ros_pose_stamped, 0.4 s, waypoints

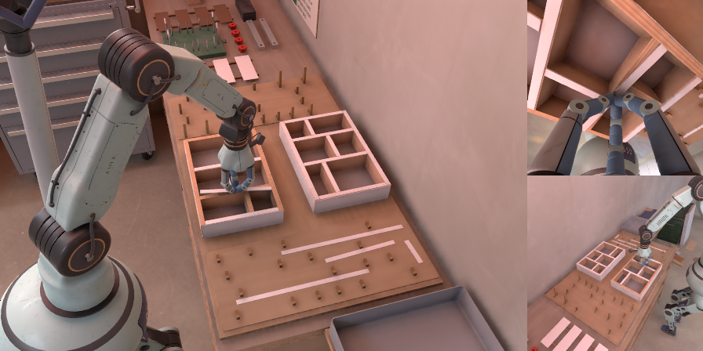R 353 224 88, -5 -5 -100, 3 -100 5, 1, tips 0 -9 147, 6 3 146, -7 6 147. Base. Camera 197 -683 1079, 17 67 -72, 97 -25 0
pose: {position: {x: 0.3532, y: 0.2240, z: 0.0878}, orientation: {x: 0.999, y: 0.016, z: -0.025, w: 0.023}}
gripper: {position: 0.0008}
thumb: {thumb_x: 0.0000, thumb_y: -0.0089, thumb_z: 0.1471}
index: {index_x: 0.0062, index_y: 0.0031, index_z: 0.1458}
middle: {middle_x: -0.0071, middle_y: 0.0062, middle_z: 0.1469}
base: {forward: 0.0000, left: 0.0000, turn_left: 0.000}

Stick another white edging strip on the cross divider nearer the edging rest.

pose: {position: {x: 0.3578, y: 0.2022, z: 0.1128}, orientation: {x: 0.999, y: 0.016, z: -0.025, w: 0.023}}
gripper: {position: 0.0000}
thumb: {thumb_x: 0.0000, thumb_y: -0.0029, thumb_z: 0.1441}
index: {index_x: 0.0002, index_y: 0.0002, index_z: 0.1428}
middle: {middle_x: 0.0000, middle_y: 0.0002, middle_z: 0.1429}
base: {forward: 0.0001, left: 0.0002, turn_left: 0.000}
